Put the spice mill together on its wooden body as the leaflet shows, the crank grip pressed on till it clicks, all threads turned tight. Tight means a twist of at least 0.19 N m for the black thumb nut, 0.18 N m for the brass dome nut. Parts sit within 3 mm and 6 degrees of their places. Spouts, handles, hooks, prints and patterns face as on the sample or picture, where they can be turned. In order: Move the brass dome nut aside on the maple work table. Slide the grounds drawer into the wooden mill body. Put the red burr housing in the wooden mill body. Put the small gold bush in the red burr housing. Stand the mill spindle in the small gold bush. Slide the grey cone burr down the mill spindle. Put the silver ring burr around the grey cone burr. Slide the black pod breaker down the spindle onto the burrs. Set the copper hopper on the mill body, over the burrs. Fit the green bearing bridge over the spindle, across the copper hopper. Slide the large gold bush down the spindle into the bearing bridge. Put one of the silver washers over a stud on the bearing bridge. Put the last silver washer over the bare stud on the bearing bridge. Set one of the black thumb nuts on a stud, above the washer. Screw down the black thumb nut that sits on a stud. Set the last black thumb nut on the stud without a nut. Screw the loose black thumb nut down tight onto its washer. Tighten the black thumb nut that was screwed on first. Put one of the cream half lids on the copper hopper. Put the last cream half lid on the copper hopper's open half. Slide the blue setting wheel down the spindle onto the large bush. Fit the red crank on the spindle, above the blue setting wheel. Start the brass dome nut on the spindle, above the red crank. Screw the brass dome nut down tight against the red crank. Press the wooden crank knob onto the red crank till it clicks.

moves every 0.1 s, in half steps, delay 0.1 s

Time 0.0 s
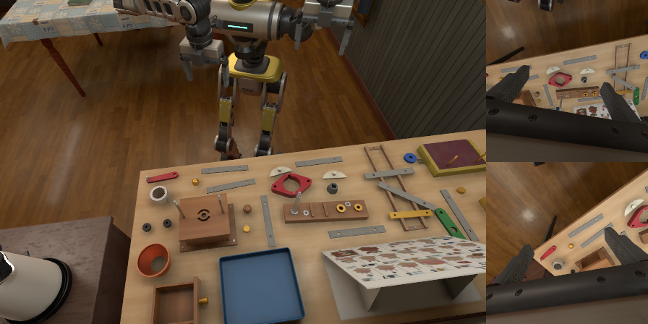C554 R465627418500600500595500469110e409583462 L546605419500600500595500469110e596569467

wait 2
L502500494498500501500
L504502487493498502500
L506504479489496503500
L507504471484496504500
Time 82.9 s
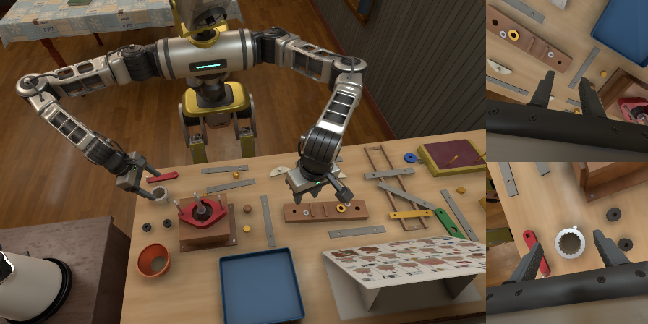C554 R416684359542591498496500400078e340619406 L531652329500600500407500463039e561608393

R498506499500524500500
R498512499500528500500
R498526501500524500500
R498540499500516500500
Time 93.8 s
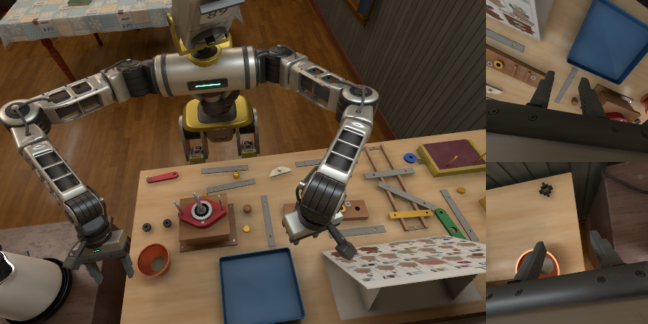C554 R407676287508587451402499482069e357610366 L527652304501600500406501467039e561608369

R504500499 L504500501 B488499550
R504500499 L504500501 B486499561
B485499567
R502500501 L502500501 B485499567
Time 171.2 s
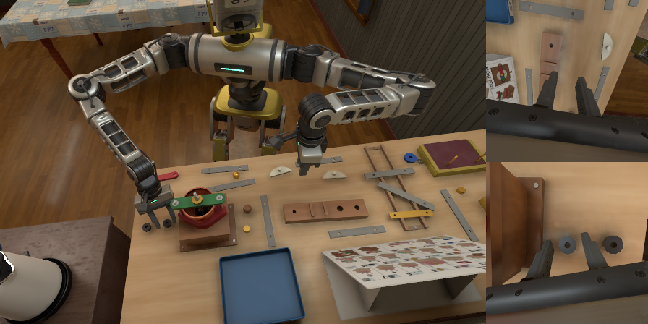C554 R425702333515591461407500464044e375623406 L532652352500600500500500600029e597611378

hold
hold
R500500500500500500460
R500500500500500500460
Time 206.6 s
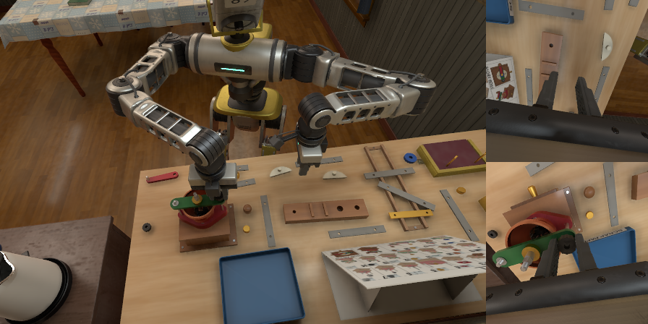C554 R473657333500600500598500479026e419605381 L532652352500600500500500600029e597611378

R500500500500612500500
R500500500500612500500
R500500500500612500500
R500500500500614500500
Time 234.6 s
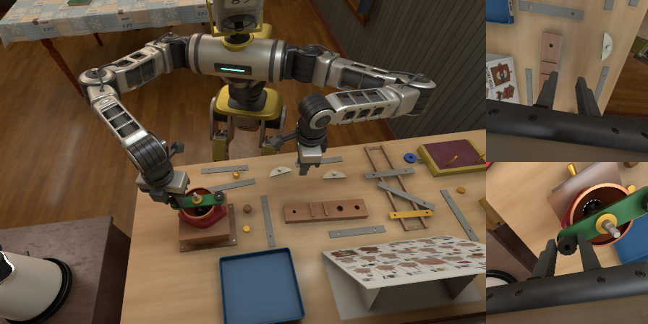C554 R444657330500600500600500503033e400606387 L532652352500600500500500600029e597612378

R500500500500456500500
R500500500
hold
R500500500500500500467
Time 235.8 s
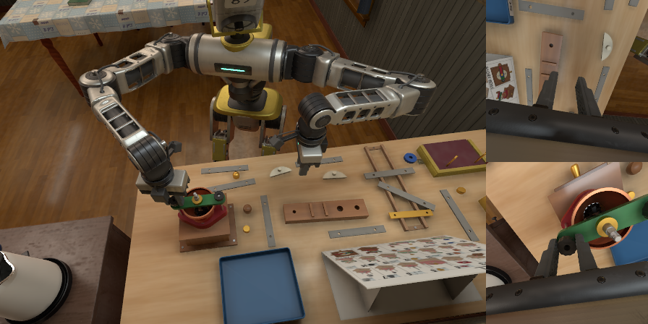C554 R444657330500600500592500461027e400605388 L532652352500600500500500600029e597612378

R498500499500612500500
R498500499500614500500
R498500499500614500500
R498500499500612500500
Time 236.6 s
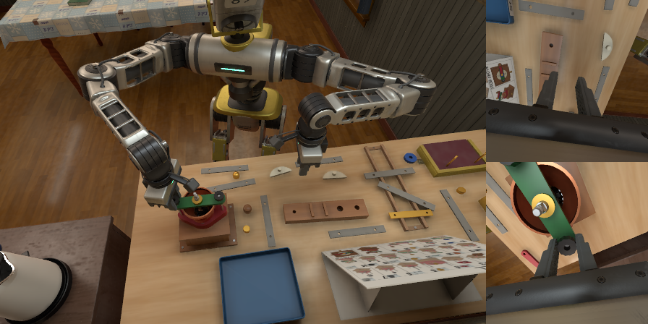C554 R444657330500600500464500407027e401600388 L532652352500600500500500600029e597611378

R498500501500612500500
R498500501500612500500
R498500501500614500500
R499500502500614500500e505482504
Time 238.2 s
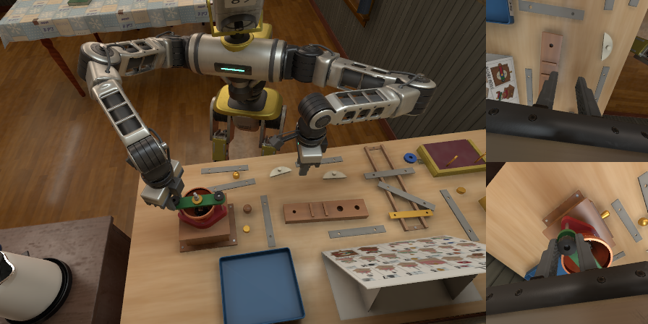C554 R443657330500600500550500587027e406589391 L532652352500600500500500600029e597611378

R500498500500544500500
hold
hold
R500498500500500500510
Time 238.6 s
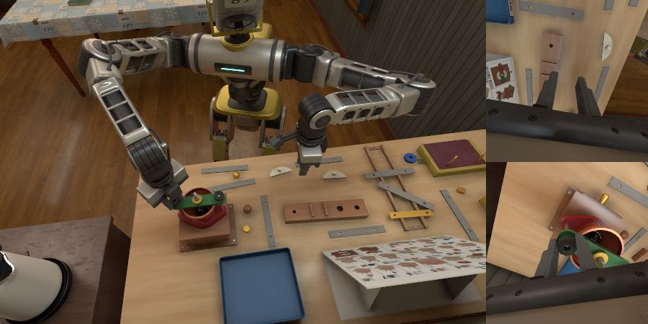C554 R443657330500600500566500575027e407588391 L532652352500600500500500600029e597611378

R500498500500500500506
R500500500500492500500
R500500500500454500500
R500500500500412500500
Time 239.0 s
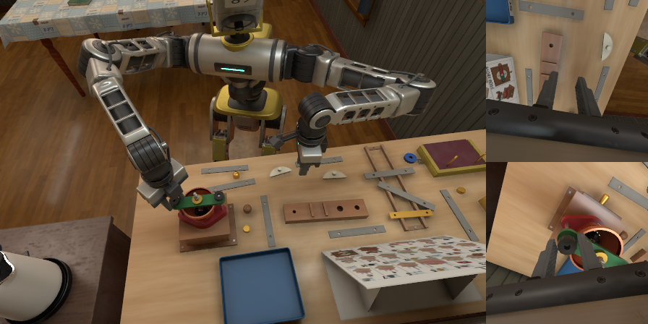C554 R443657330500600500555500583033e407588391 L532652352500600500500500600029e597611378

R500500500500392500500
R500502500500388500500e492512498
R500500500500388500500
R499500502500388500500
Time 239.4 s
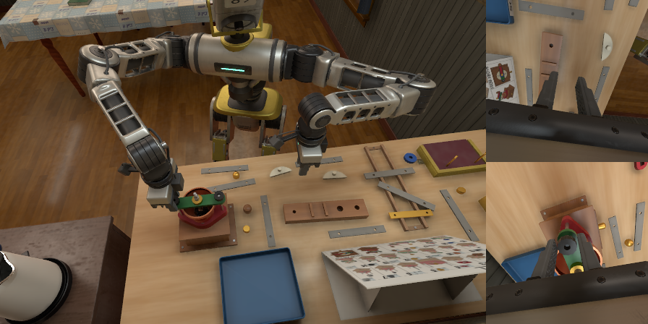C554 R444657330500600500478500598033e405591390 L532652352500600500500500600029e597611378

R500502500500388500500
R500500500500388500500
R500500500500388500500
R500500500500386500500
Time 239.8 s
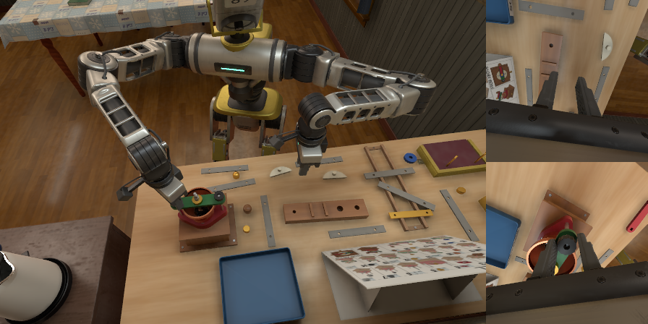C554 R443657330500600500409500541033e403595389 L532652352500600500500500600029e597611378

R500502500500386500500
R500500500500388500500
R500500500500388500500e496508499
R500500500500388500500
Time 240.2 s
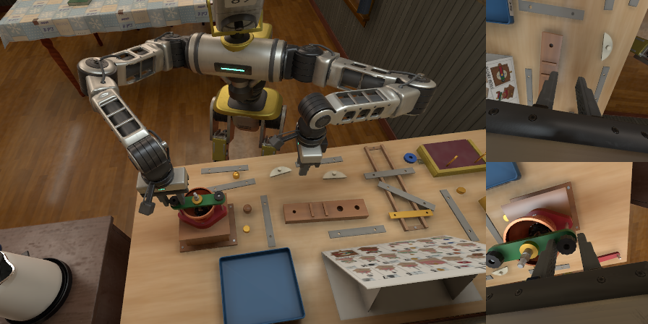C554 R443657330500600500404500471033e402598389 L532652352500600500500500600029e597611378

R500500500500388500500
R500500500500388500500
R500500500500388500500
R500500500500386500500
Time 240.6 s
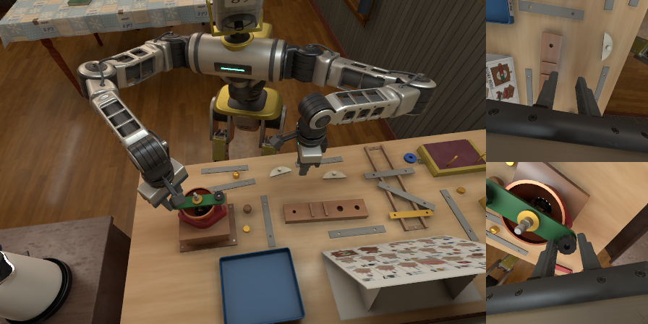C554 R443657330500600500456500410033e401601388 L532652352500600500500500600029e597611378

R500500500500386500500
R500500500500388500500
R500500500500388500500e501504498
R500500500502388501500
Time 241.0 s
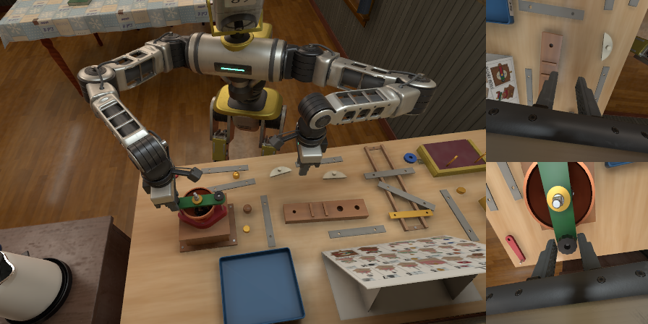C554 R443657330500600500536500407033e400603388 L532652352500600500500500600029e597611378

R500500500500388500500
R500500500500388500500
R500500500500386500500
R502500501502386501500
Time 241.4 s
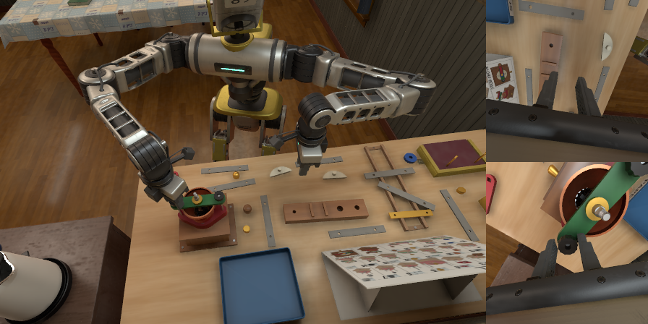C554 R443657330500600500593500463033e400605388 L532652352500600500500500600029e597611378

R500502500500388500500
R501500498500396500500
R500500500500434500500
R500500500500474500500
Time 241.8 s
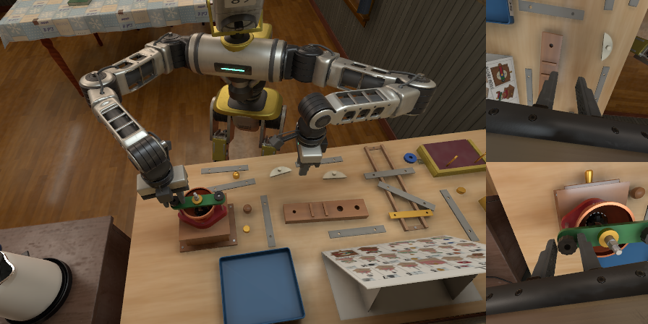C554 R444657330500600500595500532033e400607387 L532652352500600500500500600029e597611378

hold
R500500500500500500467
hold
hold
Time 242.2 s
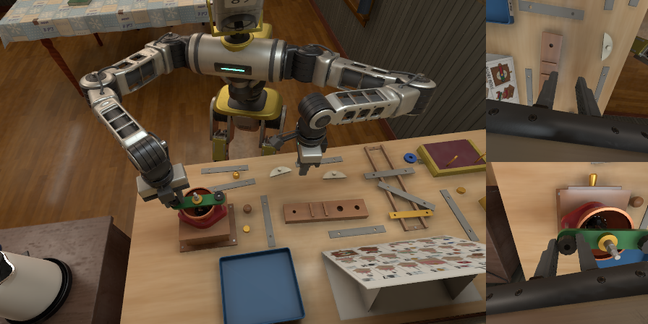C554 R444657330500600500594500533027e400607387 L532652352500600500500500600029e597611378

hold
R500500500500508500500
R500500500500546500500e502490501
R500500500500588500500
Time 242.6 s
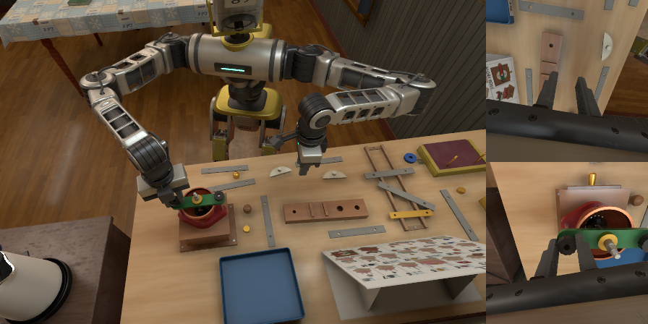C554 R444657330500600500598500520027e400606387 L532652352500600500500500600029e597611378

R500500500500608500500
R500500500500612500500
R498500499500612500500
R498500499500612500500
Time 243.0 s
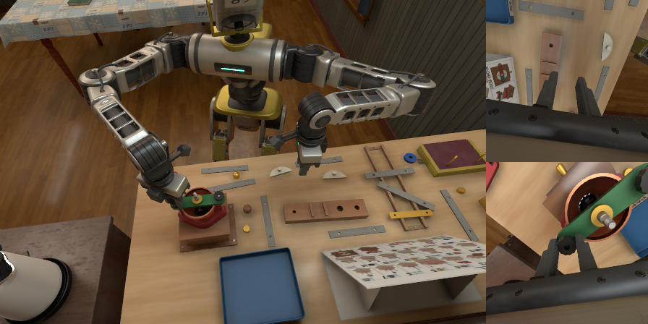C554 R444657330500600500583500444027e400605388 L532652352500600500500500600029e597611378

R498500499500612500500e501488502
R498500499500614500500
R498500499500614500500
R498500499500612500500
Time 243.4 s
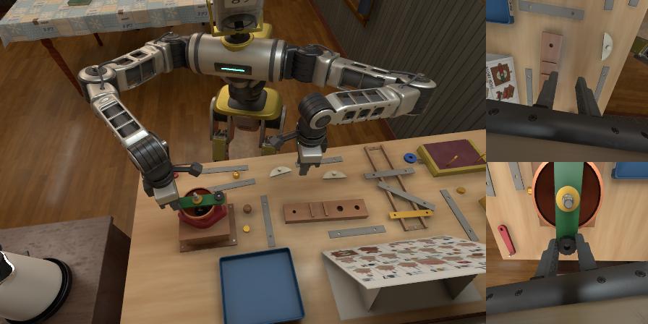C554 R444657330500600500515500401027e400603388 L532652352500600500500500600029e597611378

R498498501500612500500e503484503
R498498501500612500500
R498498501500614500500
R498498501500614500500
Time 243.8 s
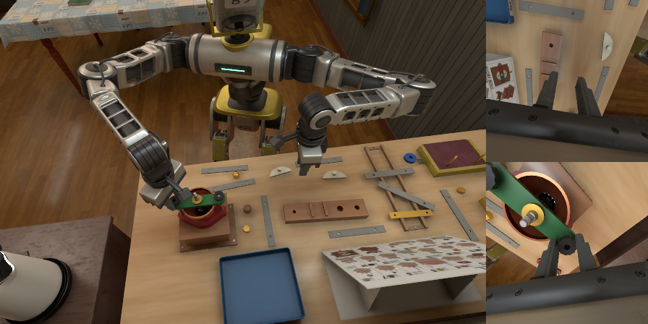C554 R444657330500600500430500429027e401600388 L532652352500600500500500600029e597612378

R499498502500612500500
R499498502500612500500
R499498502500612500500
R499498502500612500500e505480504
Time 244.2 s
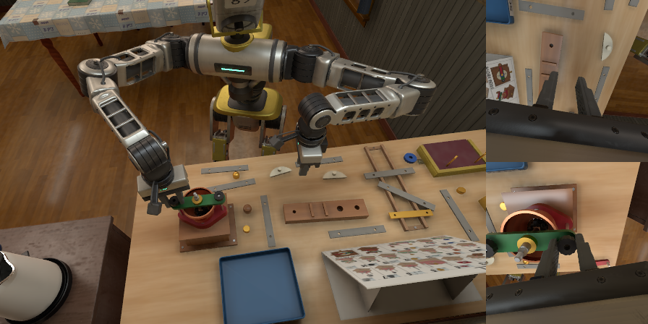C554 R444657330500600500400500492027e402598389 L532652352500600500500500600029e597612378

R499498502500612500500
R499498502500614500500
R499498502500614500500
R499498502500612500500
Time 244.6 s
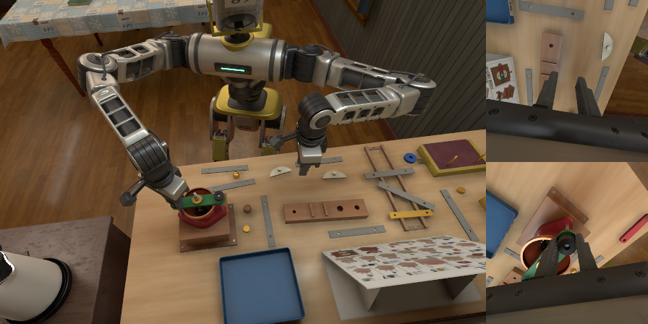C554 R443657330500600500434500575027e403595389 L532652352500600500500500600029e597611378

R499498502500612500500
R499498502500612500500
R499498502500612500500e511478505
R499498502500612500500
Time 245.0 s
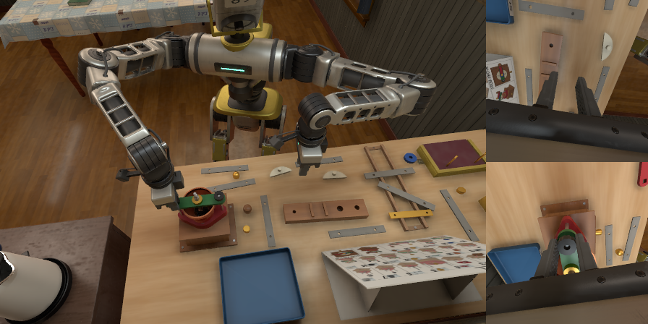C554 R443657330500600500510500599027e405591390 L532652352500600500500500600029e597611378

R500498500500612500500
R500498500500606500500
R500498500500568500500
hold
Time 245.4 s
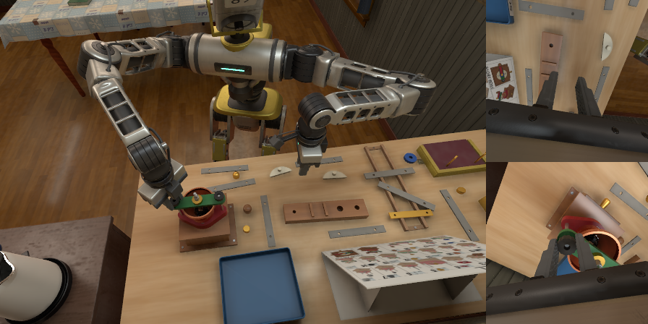C554 R443657330500600500565500576027e407588391 L532652352500600500500500600029e597611378

R500498500500504500500
hold
hold
R500498500500500500510
R500498500500500500506
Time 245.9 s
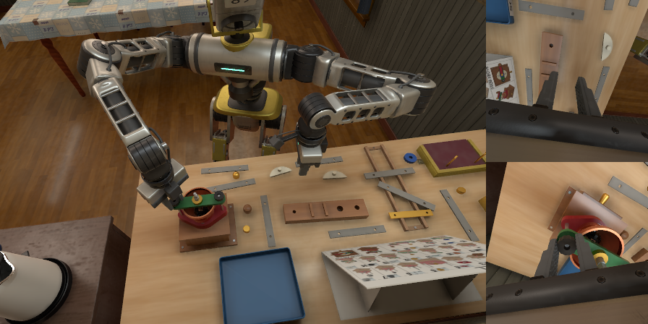C554 R443657330500600500565500576035e407588391 L532652352500600500500500600029e597611378

hold
hold
R500500500500492500500
R500500500500454500500
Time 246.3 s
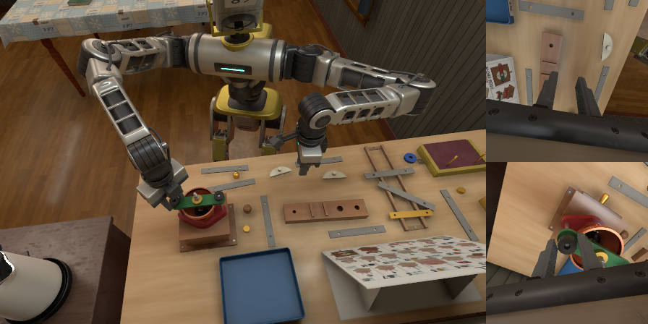C554 R443657330500600500564500577033e407588391 L532652352500600500500500600029e597611378

R499500502500412500500
R499500502500392500500
R500502500500388500500
R500500500500388500500
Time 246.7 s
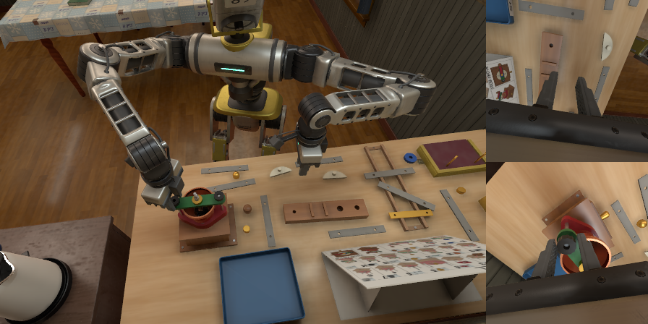C554 R443657330500600500508500600033e404592390 L532652352500600500500500600029e597611378

R500500500500388500500
R500500500500388500500e496508499
R500502500500386500500
R501500498500386500500
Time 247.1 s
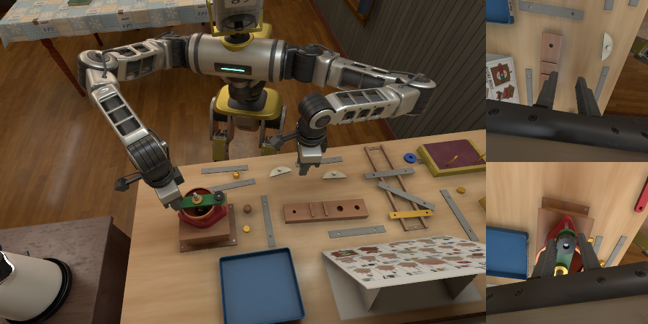C554 R443657330500600500433500574033e403594389 L532652352500600500500500600029e597611378

R500500500500388500500
R500500500500388500500
R500500500500388500500
R500500500500388500500
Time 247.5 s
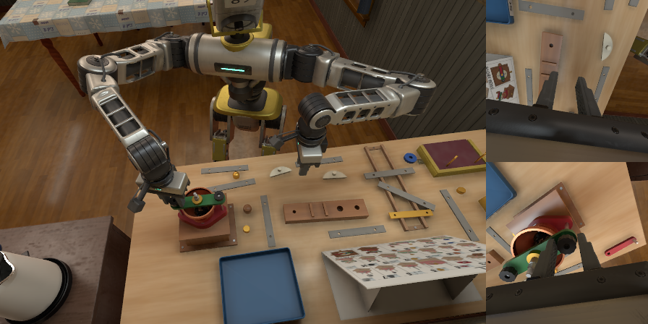C554 R443657330500600500400500501033e402598389 L532652352500600500500500600029e597611378

R500500500500388500500
R500500500500386500500
R500500500500386500500
R500500500500388500500e496506501
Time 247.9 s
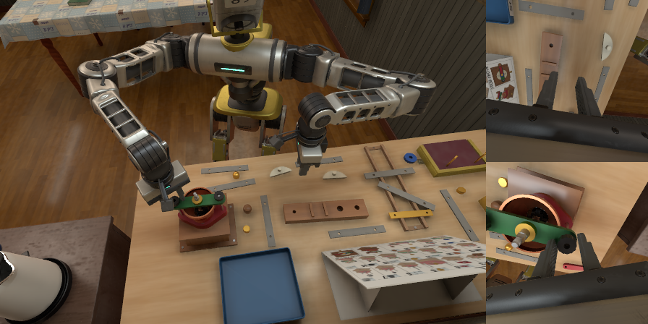C554 R443657330500600500432500427033e401601388 L532652352500600500500500600029e597611378

R500500500500388500500
R500500500500388500500
R500500500501388498500
R500500500500388500500
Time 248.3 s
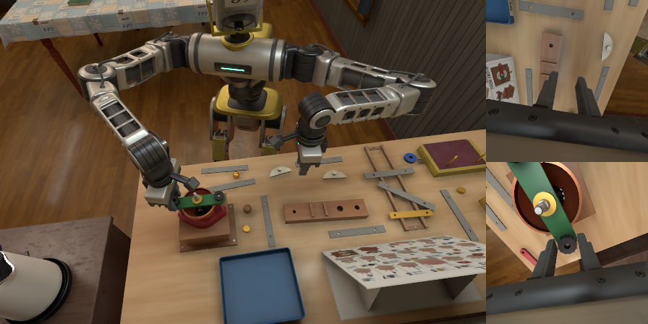C554 R443657330500600500507500400033e400603388 L532652352500600500500500600029e597611378

R500502500500388500500
R500500500500386500500
R500500500500388500500e500502500
R500500500500388500500
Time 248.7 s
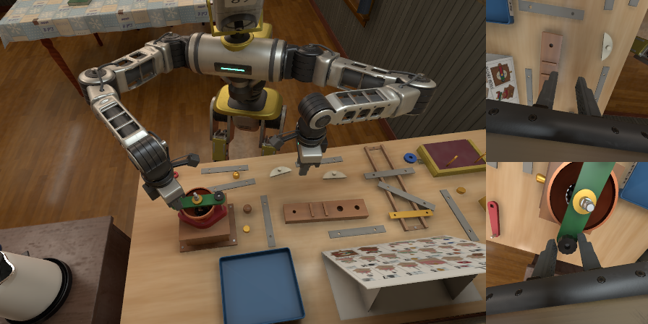C554 R443657330500600500584500446033e400605388 L532652352500600500500500600029e597611378

R500500500500386500500
R500500500500386500500
R500500500499396502500
R500500500500434500500
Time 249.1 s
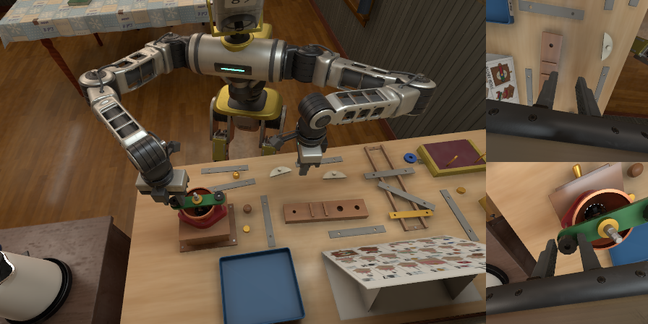C554 R443657330500600500599500514033e400606387 L532652352500600500500500600029e597612378

R500500500500474500500
hold
R500500500500500500467
hold
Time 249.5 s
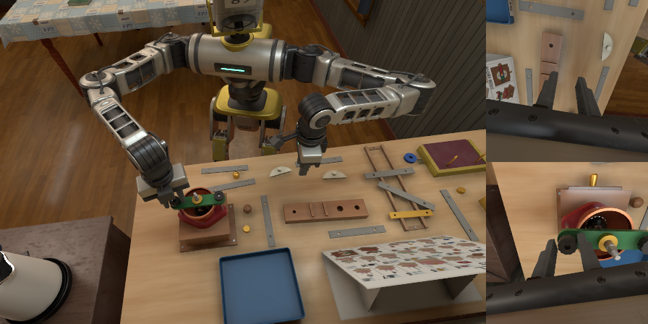C554 R444657330500600500594500534027e400607387 L532652352500600500500500600029e597612378

hold
hold
R500500500500508500500
R500500500500546500500
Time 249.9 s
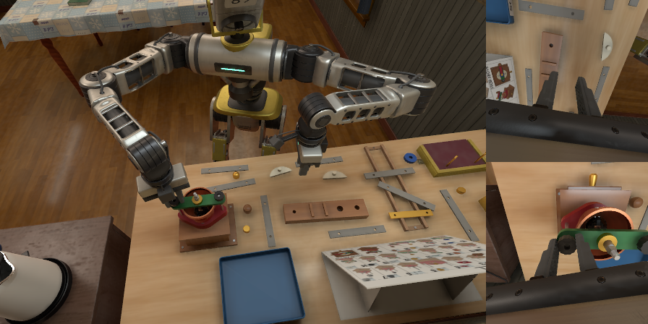C554 R444657330500600500596500528027e400607387 L532652352500600500500500600029e597612378

R500500500500588500500
R500500500500608500500
R500500500502612501500e504486501
R498500499502612501500
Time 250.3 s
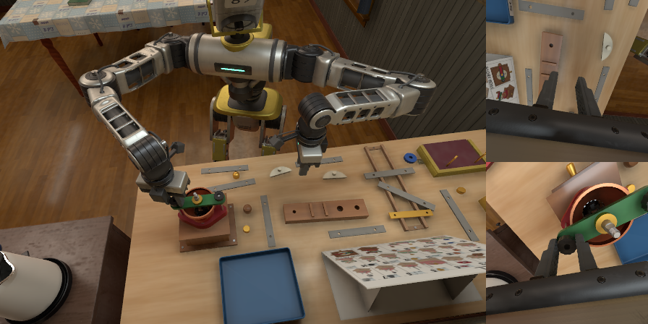C554 R444657330500600500588500453027e400605388 L532652352500600500500500600029e597611378

R498500499500612500500
R498500499500614500500
R498500499500614500500
R498500499500612500500
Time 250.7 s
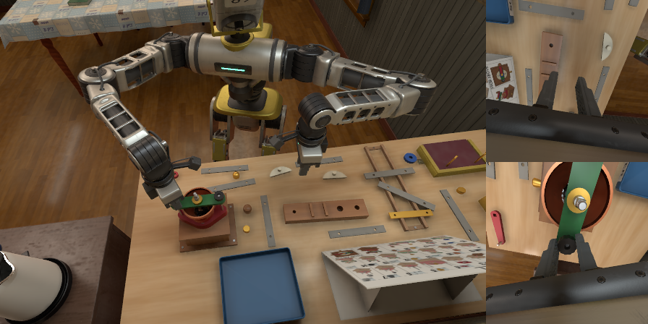C554 R444657330500600500535500406027e400603388 L532652352500600500500500600029e597611378

R498500499500612500500e503486503
R498500501500612500500
R498500501500614500500
R498500501500614500500
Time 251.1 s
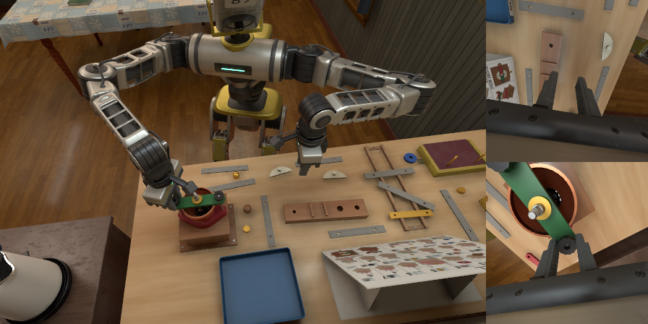C554 R444657330500600500456500410027e401601388 L532652352500600500500500600029e597612378

R498500501500612500500
R498498501500612500500
R498498501500612500500e503482505
R499498502500612500500
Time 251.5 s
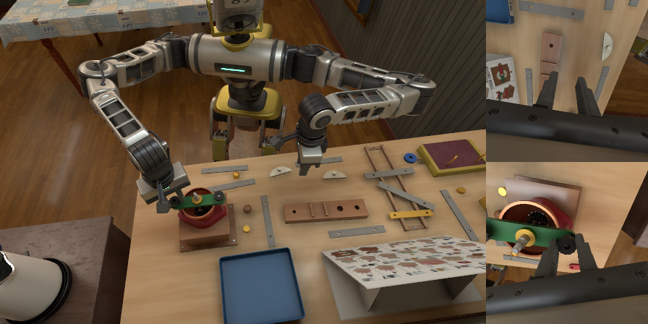C554 R444657330500600500404500471027e402599389 L532652352500600500500500600029e597611378

R499498502500614500500
R499498502500614500500
R499498502500612500500
R499498502500612500500
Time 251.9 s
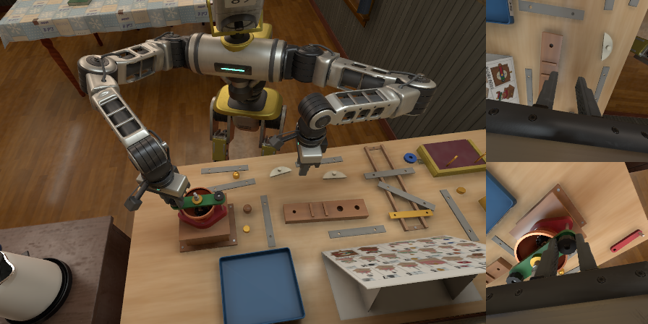C554 R443657330500600500414500551027e403596389 L532652352500600500500500600029e597611378

R499498502500612500500e507480504
R499498502500612500500
R499498502500612500500
R499498502500612500500
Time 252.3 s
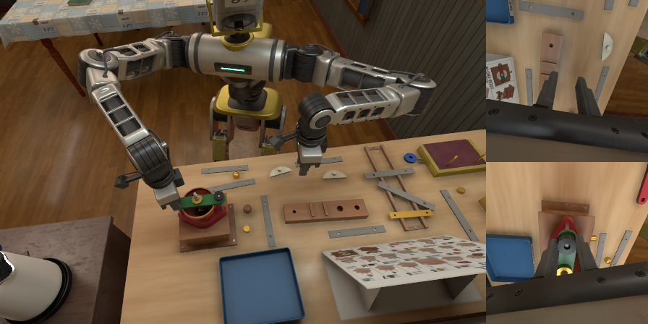C554 R443657330500600500489500599027e404592390 L532652352500600500500500600029e597611378

R499498502500612500500
R500498500500614500500
R500498500500606500500
R500498500500566500500
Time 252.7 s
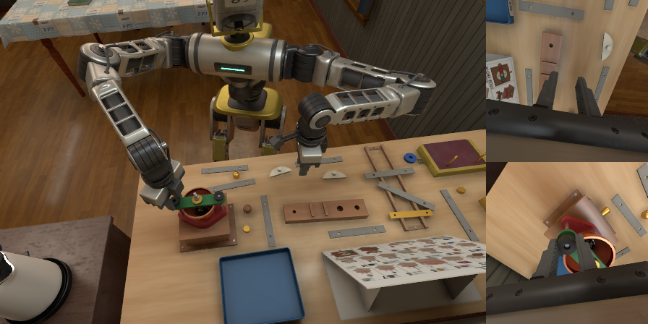C554 R443657330500600500556500583027e406589390 L532652352500600500500500600029e597611378

R500498500500526500500
hold
hold
R500498500500498500510
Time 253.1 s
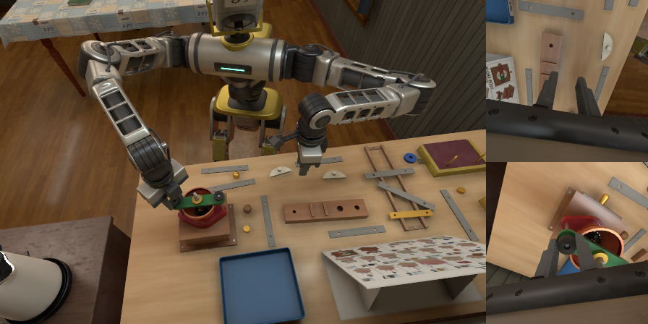C554 R443657330500600500565500576027e406589390 L532652352500600500500500600029e597611378

R500498500500500500506
R500498500500492500500
R500500500500454500500
R500502500500412500500e496508499
